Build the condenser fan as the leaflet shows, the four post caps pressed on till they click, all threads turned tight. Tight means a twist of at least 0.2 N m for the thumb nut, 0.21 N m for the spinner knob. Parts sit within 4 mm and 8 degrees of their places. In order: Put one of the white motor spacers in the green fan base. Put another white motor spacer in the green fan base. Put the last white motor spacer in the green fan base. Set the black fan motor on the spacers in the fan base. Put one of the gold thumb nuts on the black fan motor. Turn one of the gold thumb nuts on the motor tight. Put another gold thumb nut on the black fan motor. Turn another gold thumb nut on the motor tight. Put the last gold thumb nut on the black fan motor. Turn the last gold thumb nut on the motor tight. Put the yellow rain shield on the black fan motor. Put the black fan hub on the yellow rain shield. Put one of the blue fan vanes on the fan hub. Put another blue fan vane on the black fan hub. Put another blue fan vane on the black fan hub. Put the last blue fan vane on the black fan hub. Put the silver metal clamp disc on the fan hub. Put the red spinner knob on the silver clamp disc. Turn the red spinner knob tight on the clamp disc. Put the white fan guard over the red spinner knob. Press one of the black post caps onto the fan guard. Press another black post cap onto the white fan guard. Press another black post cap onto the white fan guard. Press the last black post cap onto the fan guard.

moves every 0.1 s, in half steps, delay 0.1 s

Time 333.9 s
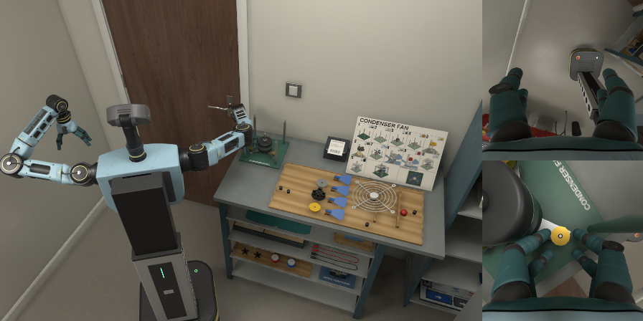C543 R499854654524591465417500443029t519478631i519522631m481523631r481478631e489786600 L295784592500600500599500517112t519566631i519434631m481434631r481566631e259764534

R468500509
R485498489t500499500
R503498477t500499500
R518498471
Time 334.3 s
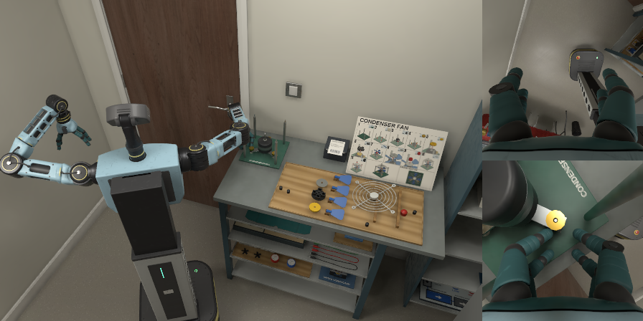C543 R494854656524591465418500443028t519478631i519522631m481523631r481478631e489786600 L294785593500600500599500517112t519566631i519434631m481434631r481566631e259764534

R525498471
R525500480
R521500496
R505498515t501505499
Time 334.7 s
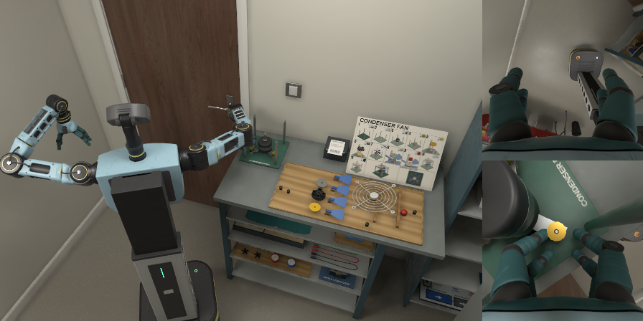C543 R498854653524591466418500443032t518474631i519522631m481523631r481478631e492785597 L295785593500600500599500517112t519566631i519434631m481434631r481566631e259764534

R485498526
R469498522t500501500
R467500508
R484498491
